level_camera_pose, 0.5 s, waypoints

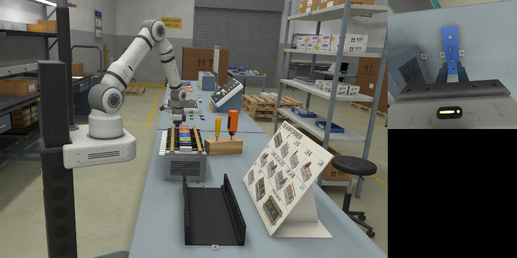R -71 493 1727, 0 100 0, -4 0 100, 22. Base. Camera 549, 1 26 97, 100 -5 0
R482623682500600500496500600022 B500500500

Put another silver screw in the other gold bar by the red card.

R482631682500600500495500600022
